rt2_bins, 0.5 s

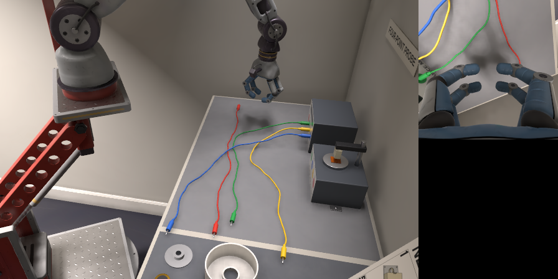R 734 -73 103, -3 4 -100, -52 85 5, 26, tips 18 -21 131, 18 21 130, -18 21 131, -18 -20 131. Base. Camera 172 -1034 675, 30 77 -56, 94 -35 1

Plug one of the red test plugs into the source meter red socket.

0 111 187 113 122 124 196 202 128 128 128 128 128 128 128 128 128 128 128 128 128 128 128
